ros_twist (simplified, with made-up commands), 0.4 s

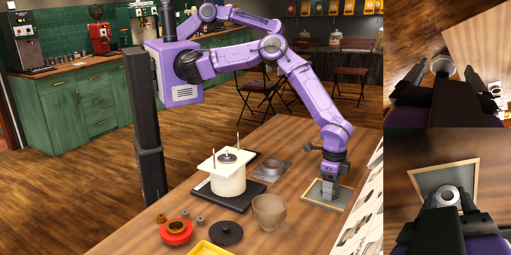R 358 -665 21, 0 0 -100, -84 -55 0, 57. L 586 36 254, 0 0 -100, 0 -100 0, 94. Base. Camera -294 -1361 633, 26 89 -38, 95 -32 -8

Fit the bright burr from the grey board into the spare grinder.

right_twist: {linear: {x: 0.000, y: -0.001, z: 0.049}, angular: {x: 0.00, y: 0.00, z: 0.00}}
right_gripper: {position: 0.047}
left_twist: {linear: {x: 0.000, y: 0.000, z: 0.000}, angular: {x: 0.00, y: 0.00, z: 0.00}}
left_gripper: {position: 0.094}
cmd_vel: {linear: {x: 0.000, y: 0.000}, angular: {z: 0.000}}
